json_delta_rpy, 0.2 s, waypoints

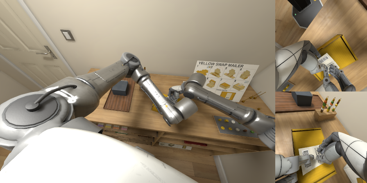R 565 -37 89, -25 -16 -95, 60 75 -29, 10, tips 16 37 134, 25 63 135, 6 63 135, -11 65 131. L 508 -43 105, 86 8 -50, 50 4 87, 9, tips 16 -34 134, 16 -71 136, 7 -47 79, -11 -43 71. Base. Head 26 52. Camera 123 32 666, 55 27 -79, 44 -90 0

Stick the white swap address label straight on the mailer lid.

{"right": {"position": {"x": -2.0, "y": -1.8, "z": -5.0}, "rotation": {"roll": -0.1, "pitch": 0.6, "yaw": -0.1}, "grip": 0.16, "thumb": {"thumb_x": 0.3, "thumb_y": -0.2, "thumb_z": 0.1}, "index": {"index_x": 1.6, "index_y": 6.1, "index_z": 1.6}, "middle": {"middle_x": 1.0, "middle_y": 7.6, "middle_z": 3.4}, "ring": {"ring_x": 0.0, "ring_y": 0.1, "ring_z": 0.0}}, "left": {"position": {"x": -3.7, "y": -0.9, "z": 0.1}, "rotation": {"roll": 0.0, "pitch": 0.1, "yaw": 0.0}, "grip": 0.06, "thumb": {"thumb_x": 0.2, "thumb_y": -0.1, "thumb_z": 0.0}, "index": {"index_x": 0.0, "index_y": 4.0, "index_z": 0.0}, "middle": {"middle_x": -0.1, "middle_y": -0.2, "middle_z": 0.2}, "ring": {"ring_x": 0.0, "ring_y": -0.6, "ring_z": -0.6}}, "base": {"forward": 0.0, "left": -0.1, "turn_left": 0.0}}
